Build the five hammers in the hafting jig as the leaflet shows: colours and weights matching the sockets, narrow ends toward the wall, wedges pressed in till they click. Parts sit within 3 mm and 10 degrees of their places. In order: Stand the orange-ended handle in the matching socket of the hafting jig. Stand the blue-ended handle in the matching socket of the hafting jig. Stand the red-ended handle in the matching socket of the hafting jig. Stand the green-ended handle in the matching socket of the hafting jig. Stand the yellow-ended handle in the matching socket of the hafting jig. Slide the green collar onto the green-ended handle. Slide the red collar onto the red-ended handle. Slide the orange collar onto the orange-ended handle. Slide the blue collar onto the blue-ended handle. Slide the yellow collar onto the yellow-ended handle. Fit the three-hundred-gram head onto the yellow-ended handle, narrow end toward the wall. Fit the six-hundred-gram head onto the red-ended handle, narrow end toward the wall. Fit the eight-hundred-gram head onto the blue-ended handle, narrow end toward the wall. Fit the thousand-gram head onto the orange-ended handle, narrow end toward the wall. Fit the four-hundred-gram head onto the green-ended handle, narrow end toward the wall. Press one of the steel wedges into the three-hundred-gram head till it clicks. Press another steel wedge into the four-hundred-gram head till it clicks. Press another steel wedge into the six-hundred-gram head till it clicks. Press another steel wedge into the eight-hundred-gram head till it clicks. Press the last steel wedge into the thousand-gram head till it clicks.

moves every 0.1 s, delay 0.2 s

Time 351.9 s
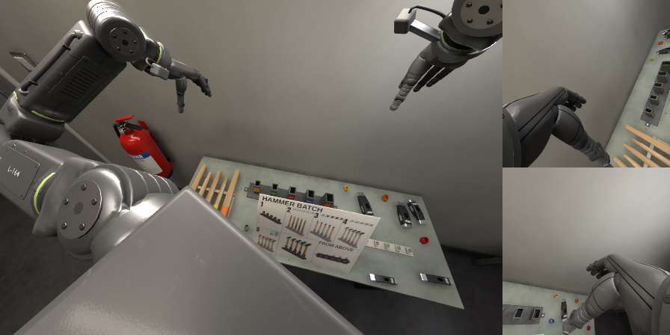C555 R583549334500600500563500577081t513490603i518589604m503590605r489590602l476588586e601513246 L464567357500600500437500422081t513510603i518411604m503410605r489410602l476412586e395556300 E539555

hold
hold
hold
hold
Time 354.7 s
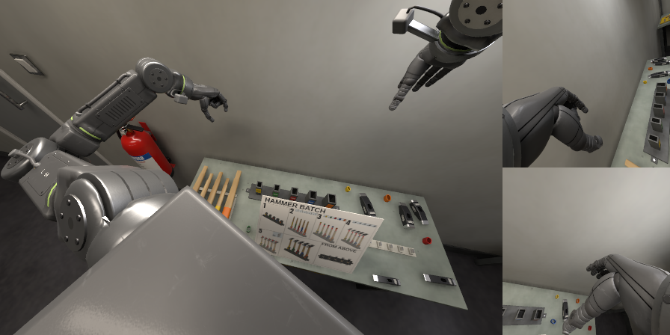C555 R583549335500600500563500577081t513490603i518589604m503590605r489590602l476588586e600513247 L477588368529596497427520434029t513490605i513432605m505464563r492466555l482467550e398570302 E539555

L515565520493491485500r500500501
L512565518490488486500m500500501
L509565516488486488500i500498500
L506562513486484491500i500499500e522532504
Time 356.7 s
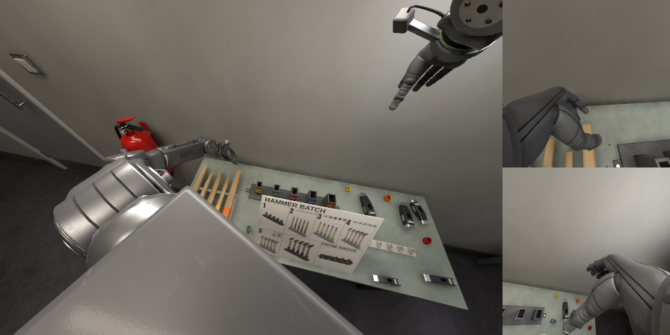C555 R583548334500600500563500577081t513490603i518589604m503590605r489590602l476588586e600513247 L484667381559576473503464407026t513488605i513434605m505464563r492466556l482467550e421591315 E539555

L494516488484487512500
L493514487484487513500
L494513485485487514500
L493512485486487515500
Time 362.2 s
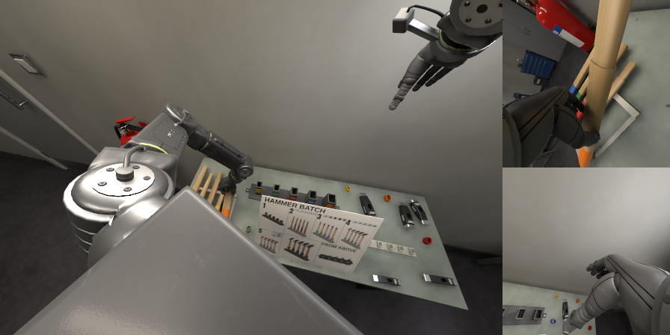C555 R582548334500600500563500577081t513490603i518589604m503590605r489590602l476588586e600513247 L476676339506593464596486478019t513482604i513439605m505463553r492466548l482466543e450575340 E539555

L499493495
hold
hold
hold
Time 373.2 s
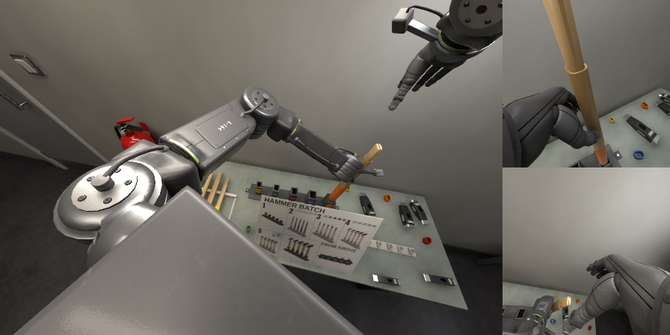C555 R582549334500600500563500577081t513490603i518589604m503590605r489590602l476588586e599512247 L597631335545588487473499404019t513482605i513439605m505463553r491464547l482465543e504561334 E539555

Le503500498
hold
hold
hold
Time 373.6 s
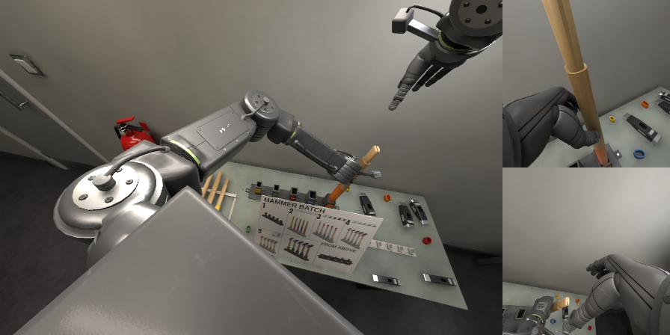C555 R582549334500600500563500577081t513490603i518589604m503590605r489590602l476588586e599512247 L597633335545588487473499404019t513482605i513439605m505463553r491464547l482465543e504562333 E539555

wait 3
L499498498
hold
hold
L499498499
hold
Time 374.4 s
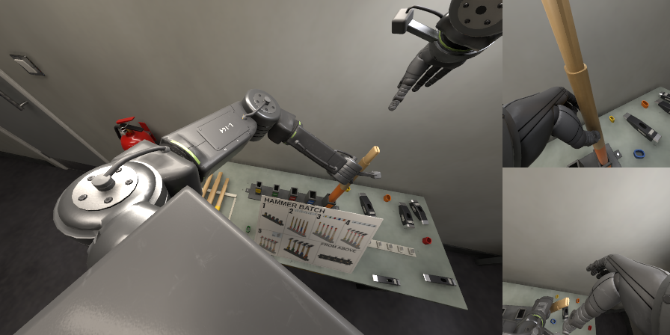C555 R582549334500600500563500577081t513490603i518589604m503590605r489590602l476588586e599512247 L597633334545588487473499404019t513482605i513439605m505462553r491464547l482465543e505562333 E539555

hold
L498507499
L498515499
L499526498
L499531498
L499533498e507522488
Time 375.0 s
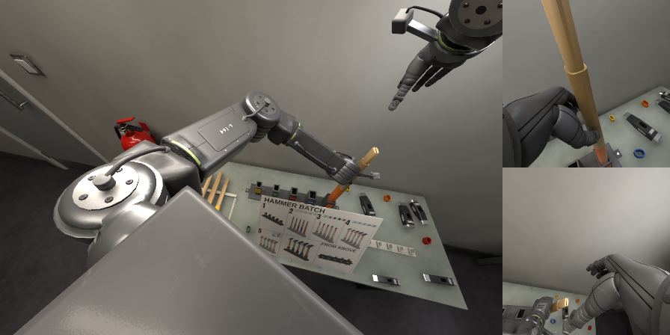C555 R582549334500600500563500577081t513490603i518589604m503590605r489590602l476588586e599513247 L597635334545588487473499404019t513482605i513439605m505463553r491464547l482465543e505563333 E539555

L499532498t501489498i500510498e508520487
L499526497t500496499i500504499
L498519498t500501500i500499500
L498509499t501501500i501499500
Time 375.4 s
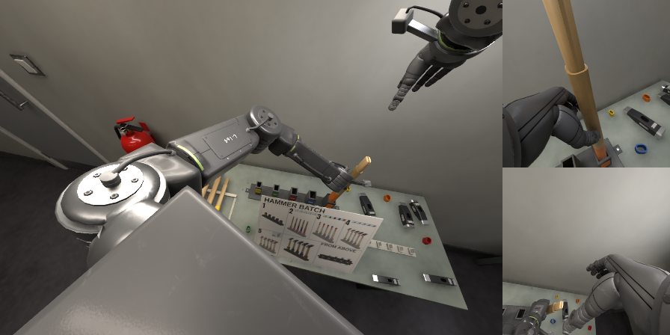C555 R582549334500600500563500577081t513490603i518589604m503590605r489590602l476588586e599512247 L597645334545588486473499404019t513482605i513439605m505463553r491464547l482465543e507571329 E539555

L497503499t501502500i501498500
L488495501t500502500i500498500
L478489504t500504500i500496500m500500501r500501501l500500501e477500516
L467484507m500501505l500500502e466496523
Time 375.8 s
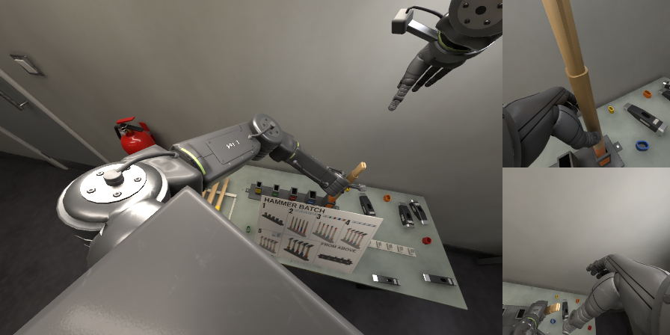C555 R582549334500600500563500577081t513490603i518589604m503590605r489590602l476588586e599513247 L597652334545588487473499404022t513484605i513438605m505463553r491464547l482465543e507574327 E539555

L459485509500499500500t500502500m500500505r500501505l500501503e462494524
L449493512499495503500t499501500i499499500m500500505r500501504l501502505e461492522
L441504514498491505500i499500500m500500505e463496518
L436513516498487508500r500500502e463499514
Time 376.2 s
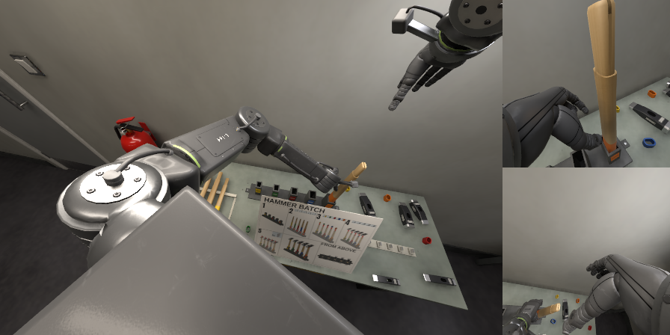C555 R582549334500600500563500577081t513490603i518589604m503590605r489590602l476588586e599512247 L590648335545588487473499404027t513488605i513434605m505463556r491465548l481465544e497572334 E539555

L434518517498484509500m500500503l500500501e465501511
L434520517497482510500r500500502l500500501e467502508
L433520516496480510500e468504506
L432520515496480510500r500500502e468503505
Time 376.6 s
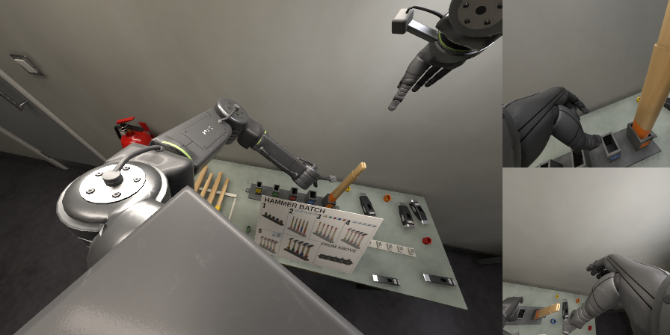C555 R582549334500600500563500578081t513490603i518589604m503590605r489590602l476588586e599513247 L568650342540591491487496401027t513488605i512433605m505463562r491466553l482467549e484571340 E539555

L432519514496479510500e469502504
L432519513495479510500e470503502
L432518513495478510500e470502501
L432518513494478510500e470501500
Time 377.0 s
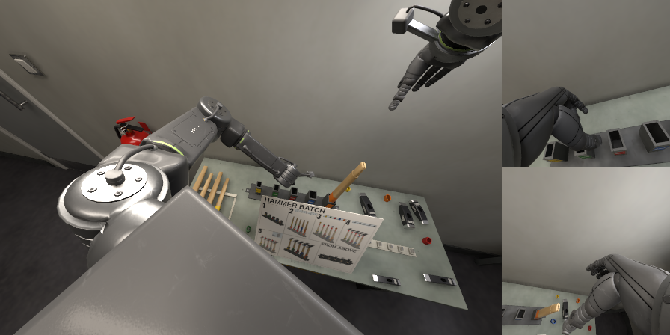C555 R582549334500600500563500577081t513490603i518589604m503590605r489590602l476588586e599513247 L545657348532595495511492401027t512488605i512433605m505463562r491466555l482467550e473572342 E539555

L431517511494478510500e471500500
L431517510493478510500e470499499
L431516509492478510500e471499498
L431516509492478509500e470500496
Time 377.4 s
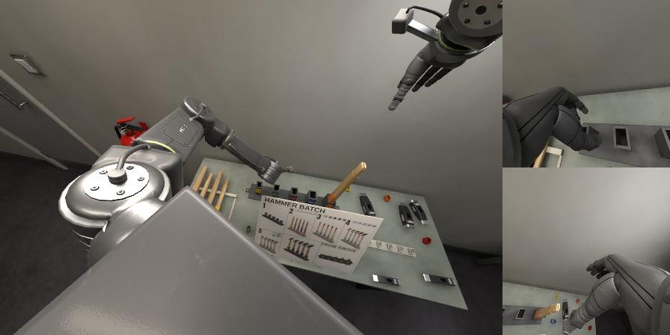C555 R582549334500600500563500578081t513490603i518589604m503590605r489590602l476588586e599513247 L522664353522597496537488408027t512488605i512433605m505463562r491466555l482467550e462572342 E539555

L431515507492478509500e471500495
L431515506492479508500e472498495
L431515505491479508500e475497495
L431515504491480508500
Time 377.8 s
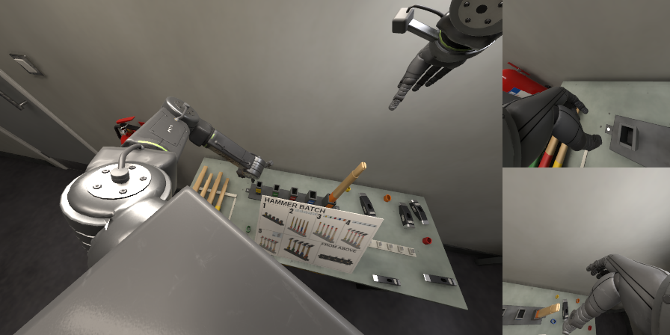C555 R582549334500600500563500577081t513490603i518589604m503590605r489590602l476588586e600513247 L501669356515599492558485420027t512488605i512433605m505463562r491466555l482467550e451572341 E539555

L431515503490480507500
L431515502490481507500
L431515501490482506500
L431515499491483506500
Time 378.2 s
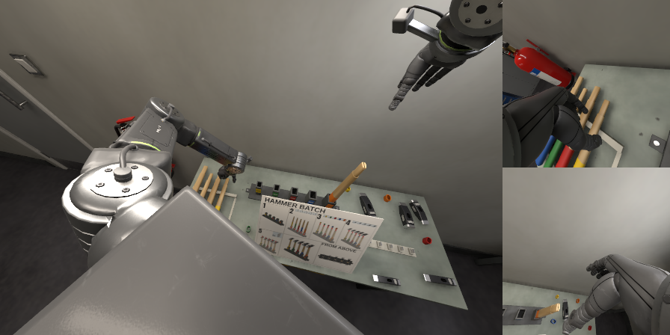C555 R582549334500600500563500577081t513490603i518589604m503590605r489590602l476588586e600513247 L474675358508598483579484441027t512488605i512433605m505463562r491466555l482467550e441571339 E539555

L431516498491484506500
L433516497491485506500
L437516496491487505500e496511494
L449515496493489504500e501512495
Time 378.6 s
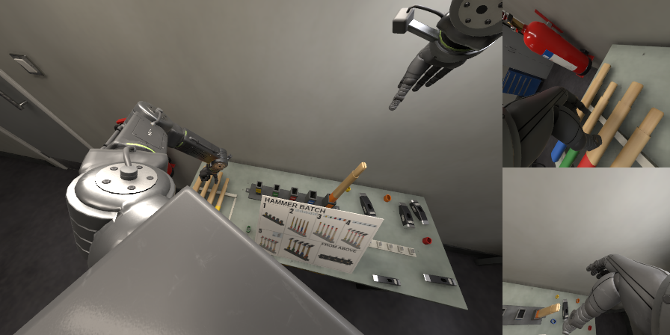C555 R583549334500600500563500577081t513490603i518589604m503590605r489590602l476588586e600513247 L450681358506596473591484461027t512488605i512433605m505463562r491466555l482467550e434572336 E539555

L462513496495492503500
L478508497
hold
L498500499500500501500
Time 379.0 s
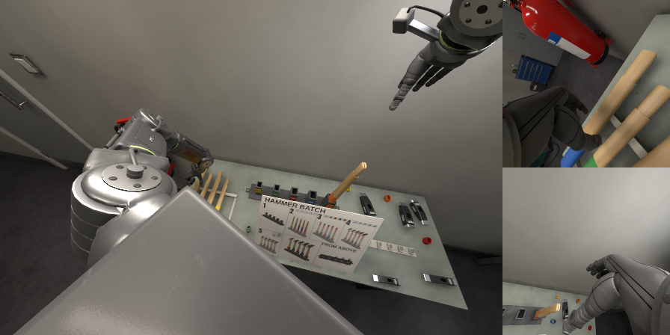C555 R583549334500600500563500577081t513490603i518589604m503590605r489590602l476588586e600513246 L433686357506594465596485475027t512488605i512433605m505463562r491466555l482467550e434576334 E539555

hold
hold
L501505499
L501512500499499500500
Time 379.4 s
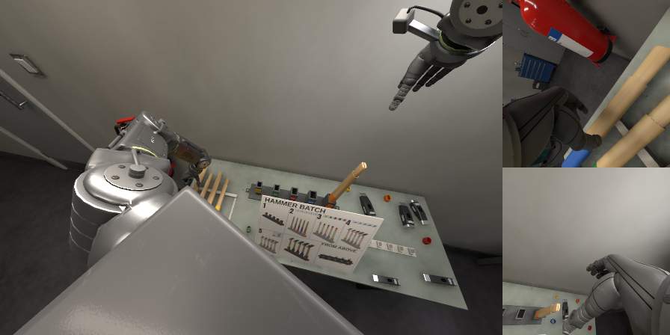C555 R583549334500600500563500577081t513490603i518589604m503590605r489590602l476588586e600513247 L428688357505593464596486477027t512488605i512433605m505463562r491466555l482467550e434577334 E539555

L501518500
L502521501t500497500i500503500
L501520500500500501500t500495500i500505500
L500517499t500495500i500505500
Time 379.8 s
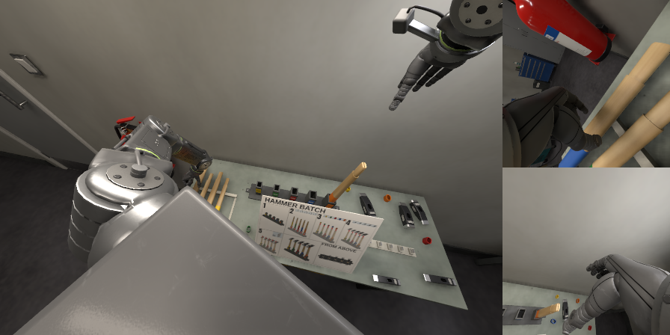C555 R583549334500600500563500577081t513490603i518589604m503590605r489590602l476588586e600513247 L429691357505593463597486478027t512488605i512433605m505463562r491466555l482467550e437581333 E539555

L500510499t500495500i500505500
Lt500496500i500506500
Lt500496500i500501500
Lt500497499i500504499
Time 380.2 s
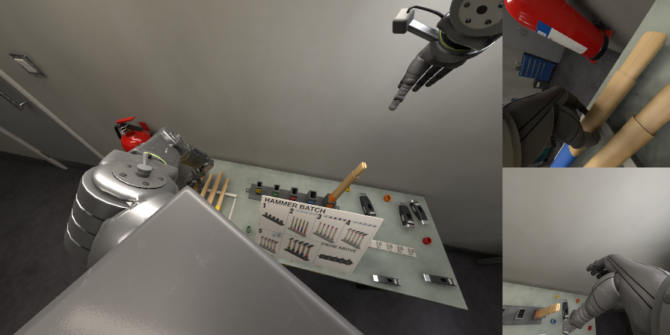C555 R583549334500600500563500577081t513490603i518589604m503590605r489590602l476588586e600513246 L429697358505592462597486478021t513484605i512438605m505463562r491466555l482467550e442588331 E539555

Lt501491498i501509498m500500498r500500499l501500499
Lt501486497i502515497m500500497r500500498l501500498
Lt501486497i502515497
L500497498t501485496i502515496m500500497r500500498l501500498
L500491497r500500498l500500498
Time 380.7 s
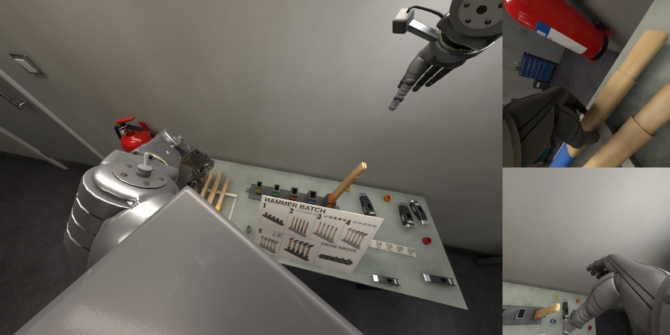C555 R583549334500600500563500577081t513490603i518589604m503590605r489590602l476588586e600513247 L429698358504593462597487478017t513481604i513441605m505463560r491466554l482467548e442589331 E539555

L500484496t501485497m500500497r500500498
L499474494r500500498l500500498
L498466492
L497461488m500500498r500500498l500499498
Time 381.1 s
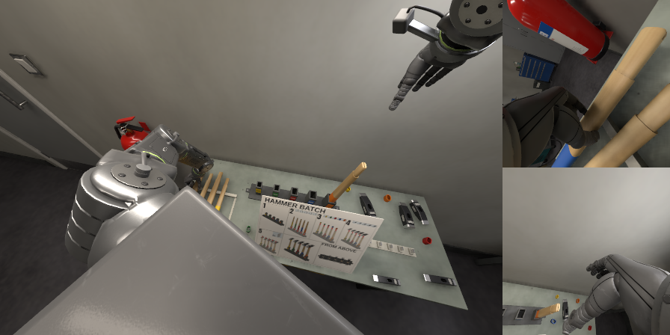C555 R583549334500600500563500577081t513490603i518589604m503590605r489590602l476588586e600513246 L429695357504593463597487478017t512481604i513441605m505463557r492466551l482467546e440586331 E539555

L497460485e471462502
L497462482m500500498r500499498l500499498e473465499
L496465481
L497471482
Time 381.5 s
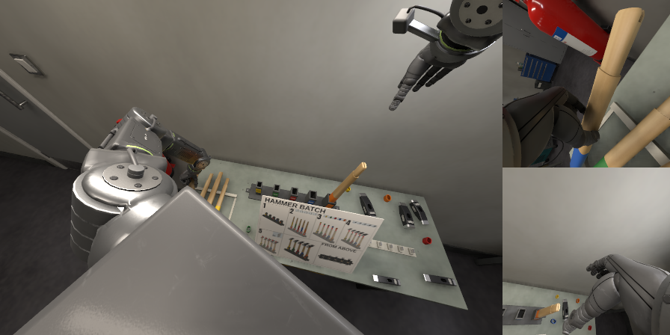C555 R583549334500600500563500577081t513490603i518589604m503590605r489590602l476588586e600513246 L428683354504593463597487478017t512481605i513441605m505463555r492466549l482466544e430574333 E539555

L497478485m500499499r500499499
L498487490
hold
hold
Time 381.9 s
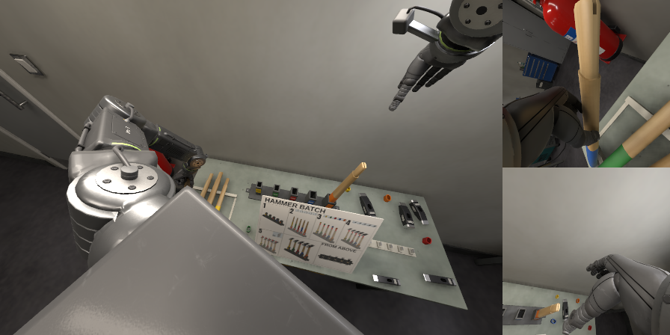C555 R583549334500600500563500577081t513490603i518589604m503590605r489590602l476588586e600513247 L427673348504593463597487478017t512482605i513441605m505462553r492465548l482465543e422564332 E539555

hold
hold
hold
L501498498
hold
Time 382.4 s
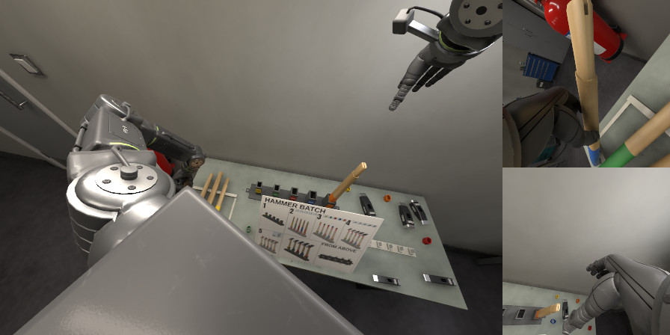C555 R583549334500600500563500577081t513490603i518589604m503590605r489590602l476588586e600513246 L427673348504593463597487478017t512482605i513441605m505462553r492464547l482465543e421564331 E539555

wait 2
L501487498
L500475498
L500464498501502499500
L500462498503505499500
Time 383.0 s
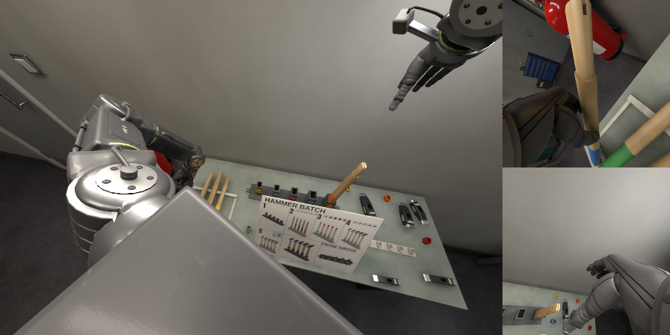C555 R583549334500600500563500577081t513490603i518589604m503590605r489590602l476588586e600513246 L427672348504593463597487478017t512482605i513441605m505462553r492464547l482465543e420563331 E539555

L503468499506511498500
L506475500508516498500
L510480501510519497500
L514480502510520496500
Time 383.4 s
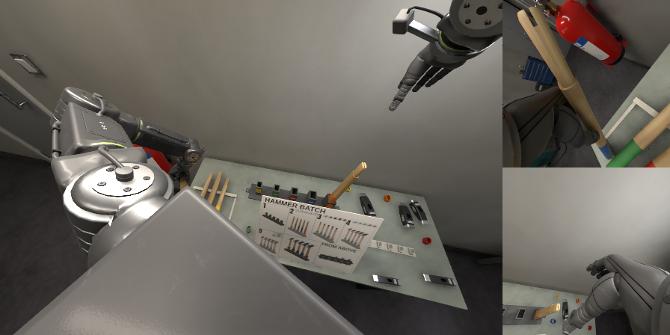C555 R583549334500600500563500577081t513490603i518589604m503590605r489590602l476588586e600513247 L427660348504594466595486472017t513481605i513441605m505462553r492464547l482465543e412556326 E539555

L518477503511520494500
L522475504511521493500
L527473504511520492500
L532472505510520491500
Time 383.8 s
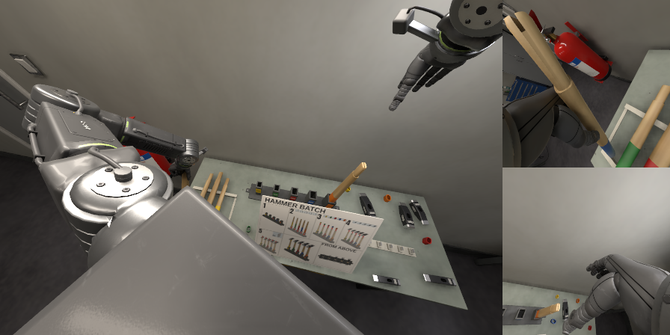C555 R583549334500600500563500577081t513490603i518589604m503590605r489590602l476588586e600513247 L431653349501597477585487449017t513481605i513441605m505462553r492464547l482465543e407552321 E539555

L538471507510520490500
L542471507510520490500
L548471508510519490500
L554471507509519489500
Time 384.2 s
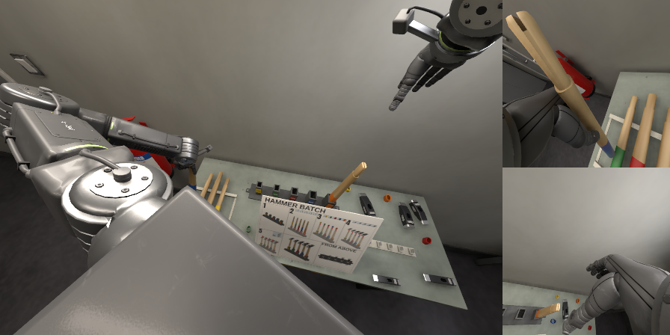C555 R583549334500600500563500577081t513490603i518589604m503590605r489590602l476588586e600513247 L442644352507599488569487429017t513481605i513441605m505462553r492464547l482465543e403548316 E539555

L559472507508518489500
L562474506507518489500t502485496i502513497r500499499l500499500
L564477505507517489500
L565479505507516490500
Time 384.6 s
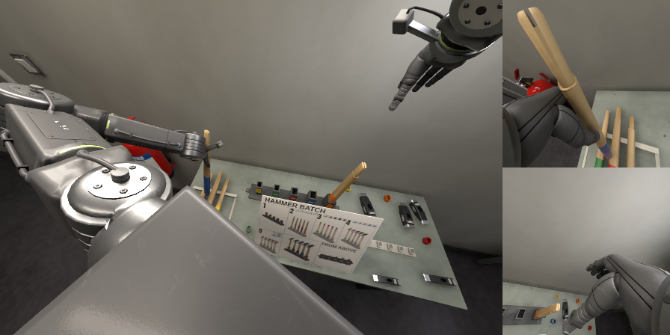C555 R583549335500600500563500577081t513490603i518589604m503590605r489590602l476588586e600513247 L460634355517598496549488414017t512481605i513441605m505462553r492464547l482465543e403548316 E539555

L566481503506515490500
L566483502505514491500
L567485500504514491500e535510530
L567488498504513492500e538510530
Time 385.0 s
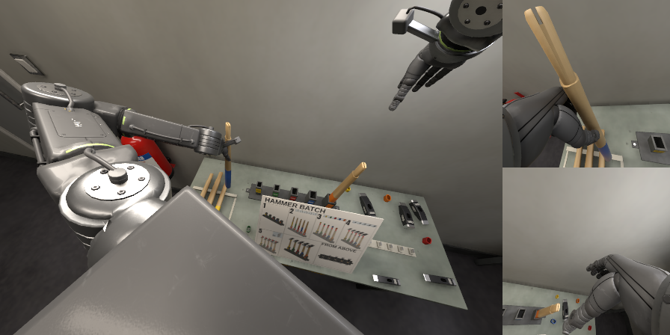C555 R583549334500600500563500577081t513490603i518589604m503590605r489590602l476588586e600513247 L482627357528596500530491405017t513481604i513441606m505462553r492464547l481465543e409551323 E539555

L568489496504513493500e542509530
L568491494503513494500
L568493493503513494500
L568494491502513494500
